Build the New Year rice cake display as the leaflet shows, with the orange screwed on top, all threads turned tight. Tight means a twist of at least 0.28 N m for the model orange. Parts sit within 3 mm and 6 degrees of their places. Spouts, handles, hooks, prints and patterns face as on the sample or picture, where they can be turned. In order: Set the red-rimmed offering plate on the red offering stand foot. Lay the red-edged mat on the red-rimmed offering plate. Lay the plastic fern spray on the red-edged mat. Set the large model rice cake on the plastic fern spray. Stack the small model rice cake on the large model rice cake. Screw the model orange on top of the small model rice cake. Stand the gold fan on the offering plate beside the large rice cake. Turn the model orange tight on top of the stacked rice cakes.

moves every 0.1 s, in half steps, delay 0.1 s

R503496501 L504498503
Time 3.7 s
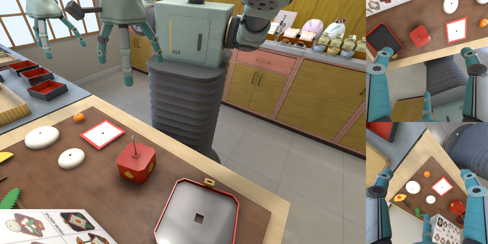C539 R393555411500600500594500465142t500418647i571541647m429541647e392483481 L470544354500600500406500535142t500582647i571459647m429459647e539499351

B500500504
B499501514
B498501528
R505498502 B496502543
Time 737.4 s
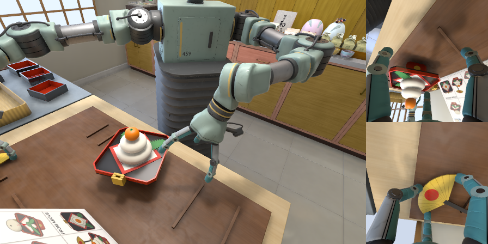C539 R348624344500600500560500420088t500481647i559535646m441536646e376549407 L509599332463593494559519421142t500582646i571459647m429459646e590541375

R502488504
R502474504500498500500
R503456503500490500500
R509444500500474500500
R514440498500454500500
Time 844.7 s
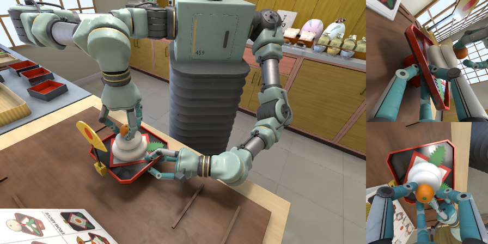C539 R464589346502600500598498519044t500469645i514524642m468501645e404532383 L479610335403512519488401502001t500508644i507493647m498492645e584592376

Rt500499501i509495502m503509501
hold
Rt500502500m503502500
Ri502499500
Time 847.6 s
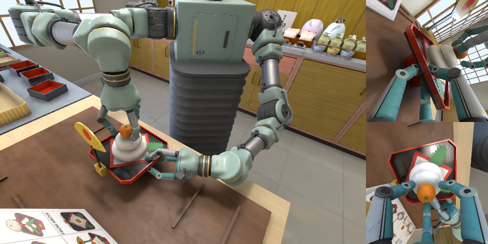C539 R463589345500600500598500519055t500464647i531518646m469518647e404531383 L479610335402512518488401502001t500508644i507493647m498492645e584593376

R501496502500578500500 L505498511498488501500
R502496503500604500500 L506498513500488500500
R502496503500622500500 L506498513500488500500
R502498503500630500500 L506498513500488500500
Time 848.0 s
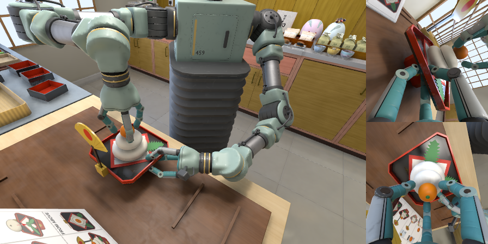C539 R463589344500600500599500484055t500464647i531518646m469518647e404529383 L480610336402512513488401502001t500508644i507493647m498492645e588595378

R502498503500632500500 L506498513500488500500
R502498503500634500500 L506498513500488500500
R501496502500632500500 L503498512500488500500
R501496502499634498500 L503498512500488500500
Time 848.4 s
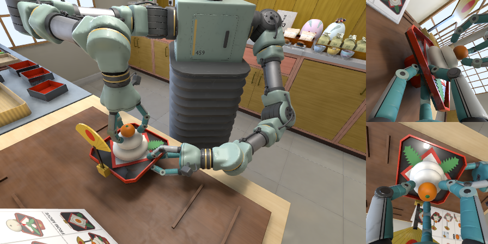C539 R463589344500600500563500423055t500464647i531518646m469518647e405525383 L481610337401512506488401501001t500508644i507493647m498492645e592597380

R501496502499634498500 L503498512500488500500
R501498502499634498500 L503498512500488500500
R501498502500632500500 L503498512500488500500
R502498503500630500500 L503498512500488500500
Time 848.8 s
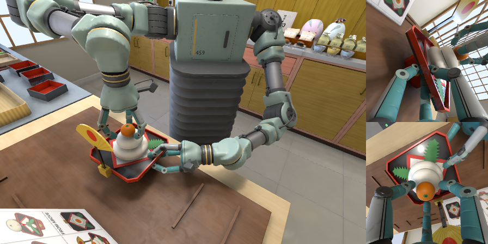C539 R463589344500600500494500400055t500464647i531518646m469518647e406521383 L481610338401512500488401500001t500508644i507493647m498492645e595599382

R502496503500612500500 L503498512498490501500
R502496503500588500500 L504498509498492501500
R501496502500556500500 L503498508
hold
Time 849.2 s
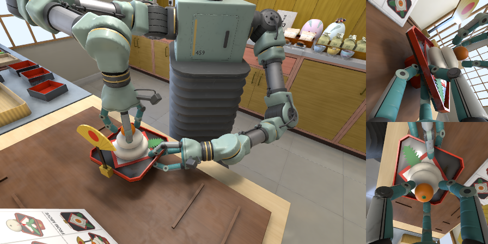C539 R463589344500600500435500424055t500464647i531518646m469518647e407517384 L481610339401512494488401499001t500508644i507493647m498492645e597600384

hold
hold
hold
R502498503500506500500 Lt500474482i465523465m529522468
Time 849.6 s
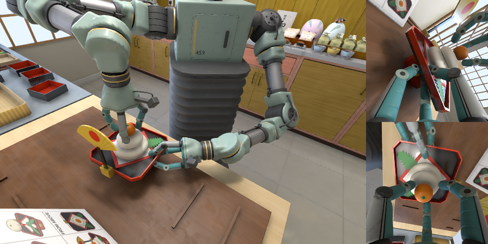C539 R463589344500600500426500433055t500464647i531518646m469518647e407516384 L481610340401512493488401499001t500508644i507493647m498492645e597601384

R503498505500514500500 Lt500484489i476517477m519516480
R504498507500524500500 Lt500505499i499504494m497502496
R504496507500530500500 Lt500521502i517493499m479492501
R504496507500532500500 Lt500523503i519492501m477491503
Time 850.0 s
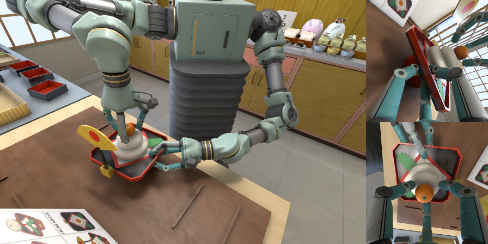C539 R463589345500600500420500439055t500464647i531518646m469518647e407515384 L481611340401512493488401499005t500512644i508493645m496492644e597601384

R504496507498532501500 Lt500519502i519491502m479492503
R504496507498528501500 L501496502t500507501i509496501m489497501
R504496507498522501500 L501498502t500501500
L499500503t500498500
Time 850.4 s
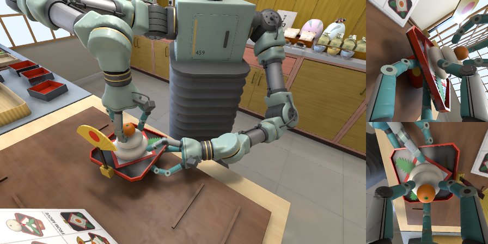C539 R464589345499600500411499454055t500464647i531518646m469518647e407514384 L481611339401512493488401499046t500532647i527485646m475485646e598601384

R502498503500506500500 L500500504
L500500504m497499501
L502500503
L514500503
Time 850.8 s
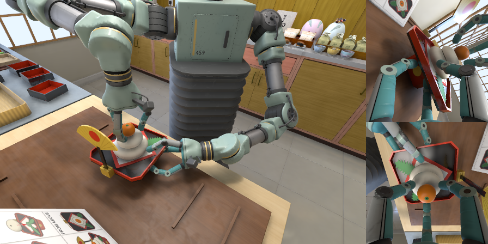C539 R464589345499600500409499458055t500464647i531518646m469518647e407514384 L481611340401512493488401499045t500531646i527485646m475486646e597601385

L527500504
L539498506
L547496506m501500500
L548496505
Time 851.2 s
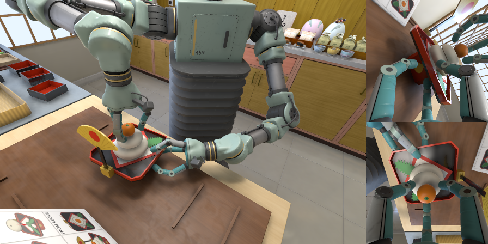C539 R464589345499600500409499458055t500464647i531518646m469518647e407514384 L485612340401512493488401499046t500531646i527485646m472484647e600601386

L548496505500500500500
L544498505
L539498506
L527498504
